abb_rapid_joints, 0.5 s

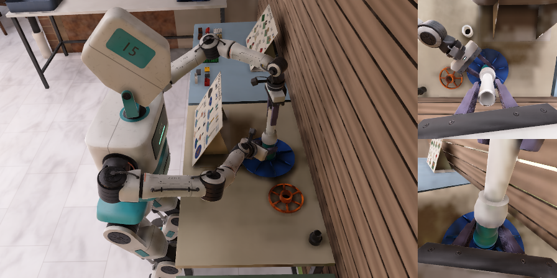R joints 76 -10 -111 62 -154 23 -110, 558 273 84, 51 68 -53, 80 -60 0, 60. L joints 115 36 -115 72 -68 88 45, 555 270 258, 0 -1 -100, -24 97 -1, 48. Torso joints 332. Base. Camera 446 -817 1212, -11 70 -71, 99 11 -5
T_ROB_R: MoveAbsJ [76.1,-10.5,-110.8,62.4,-153.9,22.8,-109.7], vmax, fine, tool0;
T_ROB_R: g_MoveTo 59.7;
T_ROB_L: MoveAbsJ [115.3,36.4,-114.6,72.3,-67.8,87.9,44.9], vmax, fine, tool0;
T_ROB_L: g_MoveTo 47.6;
Set_torso [332.0];
Set_base [0.0,0.0,0.0];

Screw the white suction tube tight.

T_ROB_R: g_MoveTo 50.1;
T_ROB_L: MoveAbsJ [118.5,35.0,-120.6,72.5,-63.9,85.1,106.6], vmax, fine, tool0;
T_ROB_L: g_MoveTo 7.7;
